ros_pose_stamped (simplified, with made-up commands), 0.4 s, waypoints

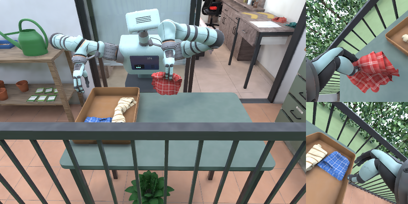R 595 -247 990, 11 16 -98, 98 -16 8, 40, tips 13 13 104, 18 66 105, 3 66 105. L 589 140 1048, 0 0 -100, -98 -18 0, 0, tips 7 -39 101, 18 -43 104, 5 -50 107. Base. Camera 1354 116 1468, -81 -5 -59, -4 100 -2
right_pose: {position: {x: 0.5953, y: -0.2465, z: 0.9899}, orientation: {x: -0.757, y: -0.647, z: -0.092, w: 0.024}}
right_gripper: {position: 0.0396}
right_thumb: {thumb_x: 0.0128, thumb_y: 0.0135, thumb_z: 0.1040}
right_index: {index_x: 0.0179, index_y: 0.0656, index_z: 0.1052}
right_middle: {middle_x: 0.0032, middle_y: 0.0658, middle_z: 0.1051}
left_pose: {position: {x: 0.5888, y: 0.1405, z: 1.0477}, orientation: {x: -0.767, y: 0.642, z: -0.001, w: 0.001}}
left_gripper: {position: 0.0000}
left_thumb: {thumb_x: 0.0072, thumb_y: -0.0385, thumb_z: 0.1013}
left_index: {index_x: 0.0185, index_y: -0.0431, index_z: 0.1043}
left_middle: {middle_x: 0.0055, middle_y: -0.0497, middle_z: 0.1065}
base: {forward: 0.0000, left: 0.0000, turn_left: 0.000}

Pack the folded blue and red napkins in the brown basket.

right_pose: {position: {x: 0.5893, y: -0.2479, z: 0.9911}, orientation: {x: -0.758, y: -0.646, z: -0.090, w: 0.026}}
right_gripper: {position: 0.0399}
right_thumb: {thumb_x: 0.0129, thumb_y: 0.0132, thumb_z: 0.1040}
right_index: {index_x: 0.0179, index_y: 0.0657, index_z: 0.1052}
left_pose: {position: {x: 0.5891, y: 0.1404, z: 1.0475}, orientation: {x: -0.767, y: 0.641, z: -0.001, w: 0.001}}
left_thumb: {thumb_x: 0.0167, thumb_y: -0.0609, thumb_z: 0.0894}
left_index: {index_x: 0.0159, index_y: -0.0265, index_z: 0.0954}
left_middle: {middle_x: 0.0045, middle_y: -0.0359, middle_z: 0.0997}
base: {forward: 0.0000, left: -0.0001, turn_left: 0.000}
